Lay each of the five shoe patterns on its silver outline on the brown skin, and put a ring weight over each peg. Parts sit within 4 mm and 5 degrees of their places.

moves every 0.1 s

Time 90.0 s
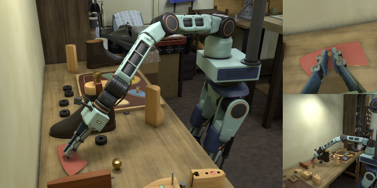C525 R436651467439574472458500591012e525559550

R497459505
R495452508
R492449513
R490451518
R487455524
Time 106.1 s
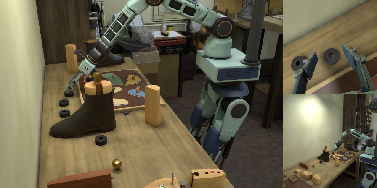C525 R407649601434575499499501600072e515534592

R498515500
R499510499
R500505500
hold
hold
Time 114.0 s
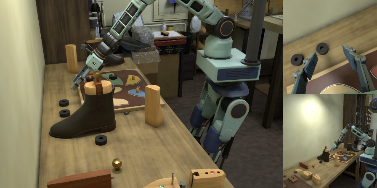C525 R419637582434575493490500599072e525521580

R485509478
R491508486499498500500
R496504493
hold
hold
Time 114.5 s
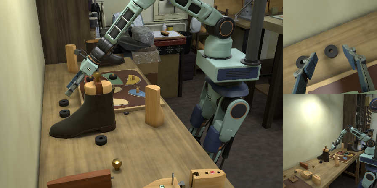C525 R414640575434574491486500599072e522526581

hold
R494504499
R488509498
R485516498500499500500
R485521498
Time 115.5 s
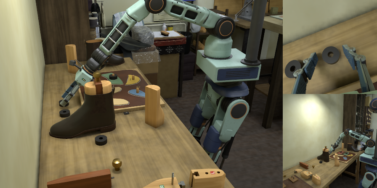C525 R407653574434574490485500599072e515540581

hold
hold
hold
R500500500500500500460
R500500500500500500460
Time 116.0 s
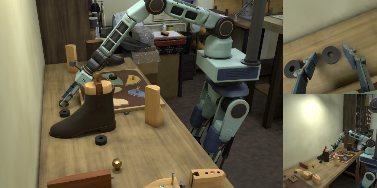C525 R407654574433574490485500599068e515540580

R500500500500500500460
R500500500500500500460
R500500500500500500460
R500500500500500500490
R502493500500500500490
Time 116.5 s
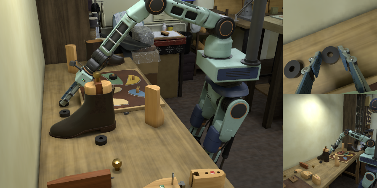C525 R407654574434574490485500599047e515540580

R505482501500500500490
R514471503
R529465505
R541467507500500499500
R548474508
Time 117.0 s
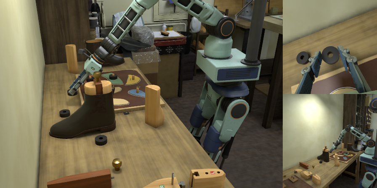C525 R421639577434574490485500599047e524524576

R551482509
R552488509
R553492510
R554495510500501499500
R551500509
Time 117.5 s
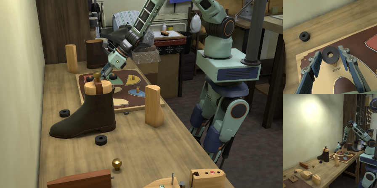C525 R449633581434574490486500599047e541511567

R545505508
R534508506
R522510504
R512509502
hold
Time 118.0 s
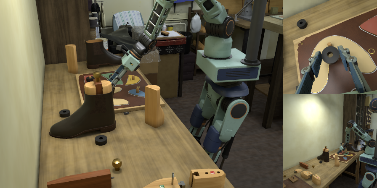C525 R463638583434575490486500599047e545511561

hold
hold
R489501499
R478502497
R474504496
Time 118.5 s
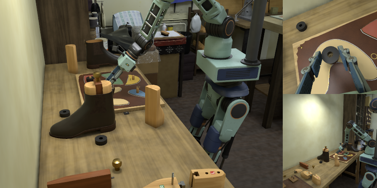C525 R456638583434575490486500599047e543512562

R478504496
R486504497
R494504499
R498505500
R500507500
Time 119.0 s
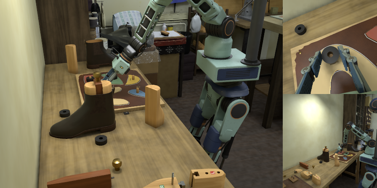C525 R451641582434575490486500599047e539516562

R500511500
R500514500
R501513500
R501510501
R501505500
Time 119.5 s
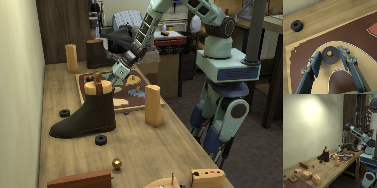C525 R451648582434575490486500599047e536522559

hold
hold
R501501500500500500525
hold
R500501500
hold
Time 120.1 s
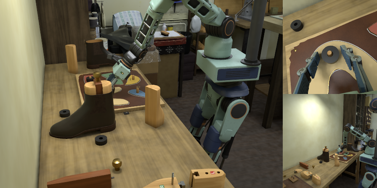C525 R451648582434574490486500599067e535523559

hold
hold
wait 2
R500487500
R498475498
R488471487500498499500
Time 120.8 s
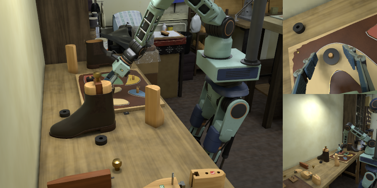C525 R451643582434574490486500599072e538518561

R476474474500497498500
R468483466501496498500
R465492462501495499500
R463499460500495499500
R463503461500496498500
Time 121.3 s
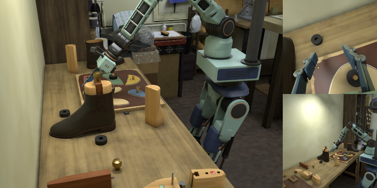C525 R434635564437577486478500598072e535515570

R468506466500496499500
R473508471500496500500
R481510478499497499500
R488509488
R495506496499499500500
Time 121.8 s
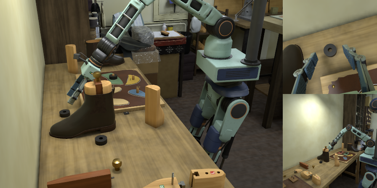C525 R421639551440578484474500596072e523524583

hold
hold
R500500500
hold
R499501500
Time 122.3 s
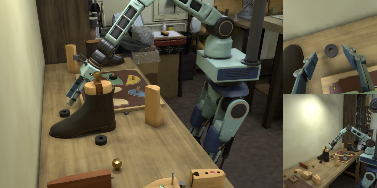C525 R421640550440578483473500596072e522524583

R495505498
R489510496
R486517495
R485522497500500501500
R490523497
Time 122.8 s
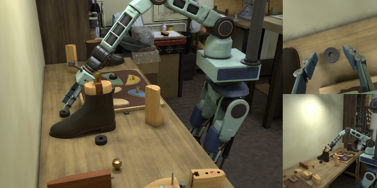C525 R415648548439578483473500596072e517533584

R495520497
R498514499
R499510499
hold
R500502501
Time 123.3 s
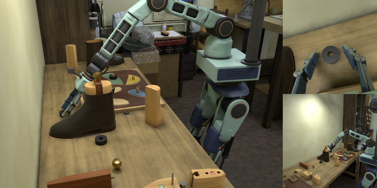C525 R414654548439578483473500596072e516538579

hold
hold
R500500499500500500460
R500500499500500500460
R500500500500500500460
R500500500500500500460
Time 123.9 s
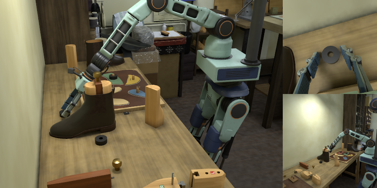C525 R414654548439577483473500596053e516539579

R500500500500500500460
R500500500500500500490
R501498500500500500490
R505488502500499500490
R510477505500498500500
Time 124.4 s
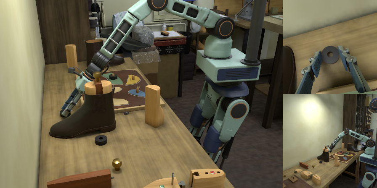C525 R415653548439578483472500596046e517537579

R524471512500497500500
R537472519500495500500
R544476522500494500500
R547481525501493499500e527465498
R547486527501493499500e523469506
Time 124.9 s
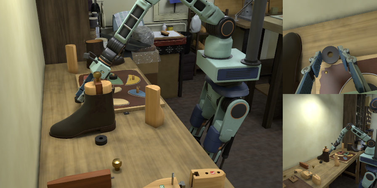C525 R433639557441577477463500593046e530517575

R548489527500493499500
R549492527500492499500
R548493527501491499500
R547494529501491499500
R547495529500491499500
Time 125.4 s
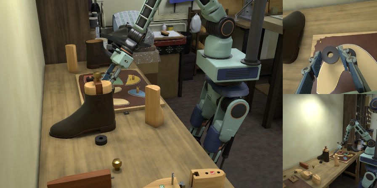C525 R459634572445578469450500587046e541504581

R547497530500490499500
R547498531500490499500
R546499532500490499500
R545501533500489500500
R543503535500488500500
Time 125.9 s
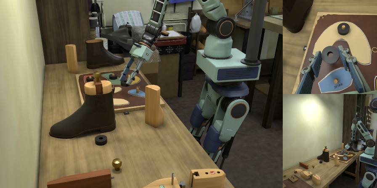C525 R485633588452578459435500576046e545498593

R541504536500487499500
R537507534501488499500
R531509530501489499500
R521510522500492499500e485512513
R512509515500495499500
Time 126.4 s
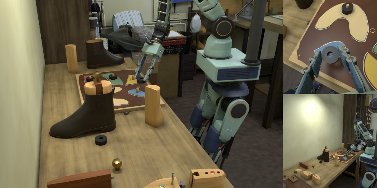C525 R502636603461578451422500563046e539501604

R506506507
R502502502501499500500
hold
hold
R493501491
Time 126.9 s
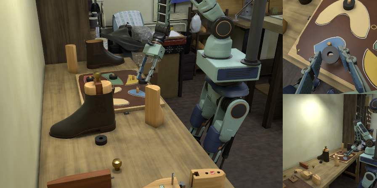C525 R504638606463579450420500560046e538503605

R487502482
R485504479
R487504482
R492505488
R497505494
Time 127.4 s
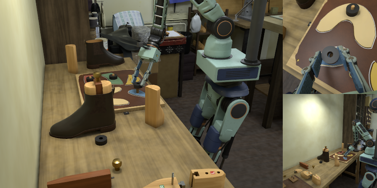C525 R497640597463579450420500560046e536504600

R499506499
R500508500
R500511500
R500514500
R500513501
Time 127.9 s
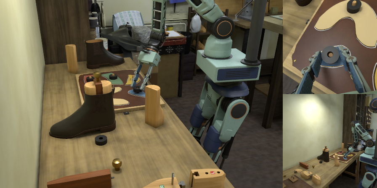C525 R497646597463578450420500560046e531509600

R501510501
hold
hold
R500501500
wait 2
R499501501
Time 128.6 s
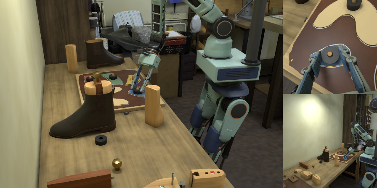C525 R497648597463578450420500560046e529511600

R499501502
R499501503
R499501502
hold
hold
R499502501500500500526
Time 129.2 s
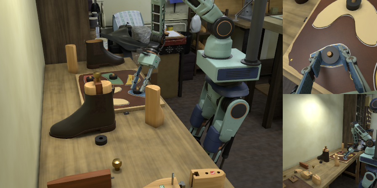C525 R497648597463578450420500560046e529512601

hold
hold
hold
hold
hold
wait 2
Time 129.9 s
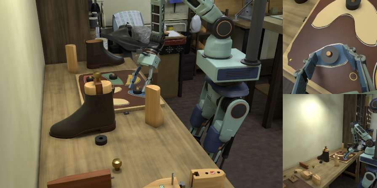C525 R496649598463578450420500560072e529512601

R500487500
R499472498500501500500
R496459492500505500500
R493454484501510499500
R491454474501513499500
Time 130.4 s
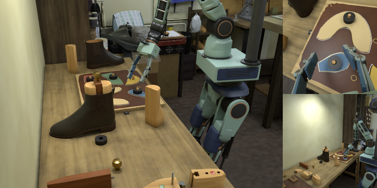C525 R494630593458579455426500568072e545497598

R490458466501515499500
R491464460502517499500
R493469456501517499500
R496473452501518499500
R497477453501517499500
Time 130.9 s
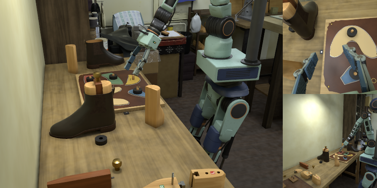C525 R490612569448581472452500587072e575485595

R500485462500513499500
R501493474500509499500
R500496480500507500500
R501496480500506500500
R501495478500506500500
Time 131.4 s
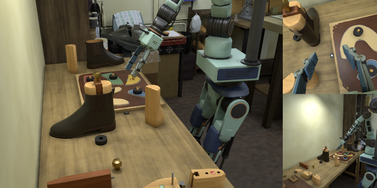C525 R491608555446582481467500594072e581484589

R500496474500508500500
R500496468500511500500e513507464
R501497464500512501500e513509464
R501498457500513501500
R500501451500516501500e501515460
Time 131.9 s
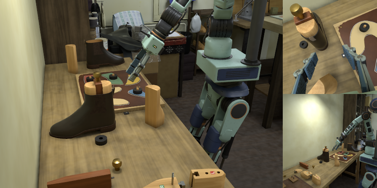C525 R490607536443582493489500599072e586488572

R500507446500518501500e494520456
R498512446500519501500e490526454
R495517448500519501500e484532454
R493522450500518502500e477536456
R488527453500518502500e470541459
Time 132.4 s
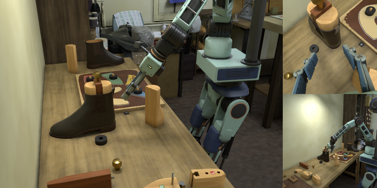C525 R488615507443580515524499597072e579503548

R483531457499518502500e464548462
R477534464499516503500e462554468
R473536470500515503500e461560473
R471535477500512502500e464561478
R470531482500509502500e467557488
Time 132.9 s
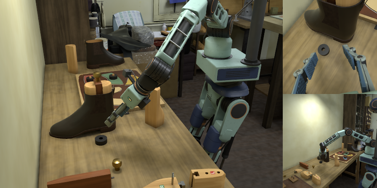C525 R475634491447578533551499586072e558534531

R475522487499506502500e475546494
R482514491499503501500
R490506494499501501500
hold
hold
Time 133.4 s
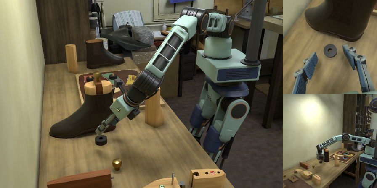C525 R468640487448578535556500583072e551551529

hold
R494504502500499500493
R489510505
R486517507
R487522507
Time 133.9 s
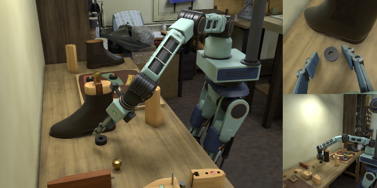C525 R464645490448578535555500583065e548553530

R490522505
R494520502
R498515500
R500511500
R500505500
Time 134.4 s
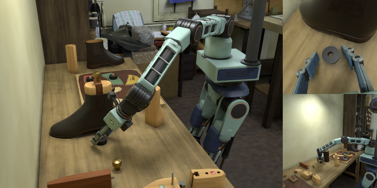C525 R462654491448578535555500583065e546561530

hold
hold
R500500500500500500460
R500500500500500500460
R500500500500500500460
R500500500500500500460
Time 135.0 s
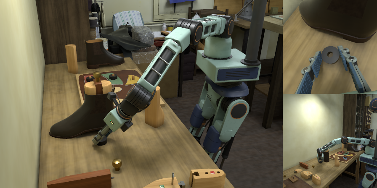C525 R462654491447578535555500583046e546561530

R500500500500500500460
R500500500500500500490
R501498500500500500490
R507489499500500500490
R515478499
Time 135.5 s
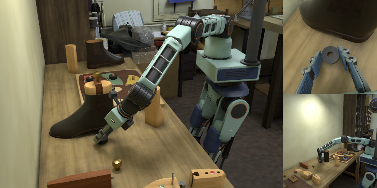C525 R464651491447578534555500583045e547559530

R523465502500501500500
R528457505
R529453509501502500500e521451506
R528454514501503500500e521454509
R526456519501504500500e519456513
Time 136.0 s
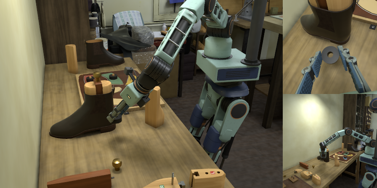C525 R478629495448578536557501582045e556534533

R525456524501505500500e518457517
R523458528500506499500e516459521
R520461533501506499500
R517466539501507500500
R515471544501508500500
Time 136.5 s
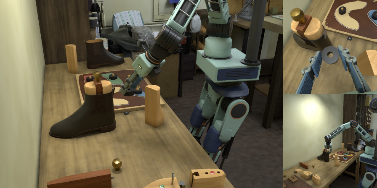C525 R490609512452578541565501576045e566511544

R511479549501509500500
R507487553501509499500
R504497554501509499500
R502503555500508500500
R501508553500507500500
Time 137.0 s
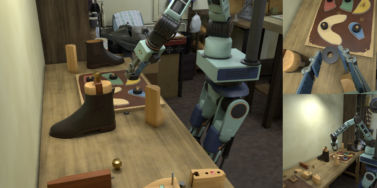C525 R493606541459578547576501565045e569499559

R500512552501506500500
R499515551501505500500
R499516552500505500500e499495510
R500516552500504499500
R500517550500503500500
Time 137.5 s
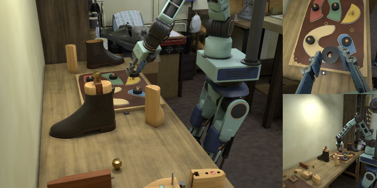C525 R493615569463578550581500558045e568495566

R500518550500503500500
R500519550500503500500
R500519550501503500500
R501518549501503500500
R501518550
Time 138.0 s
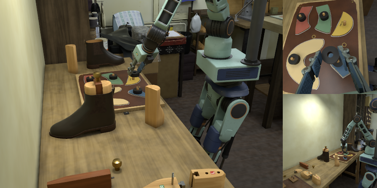C525 R493625597466578552584500554045e563496568

R502518550500502500500
R502518550500502500500e485511492
R502518548
R503516545501501500500
R504513539
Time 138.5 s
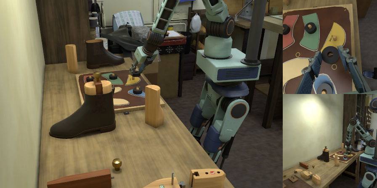C525 R495635623468578553585500552045e554502564

R503508528500501500500
R503505518e493513489
R501502509e496507495
Re499503498
hold
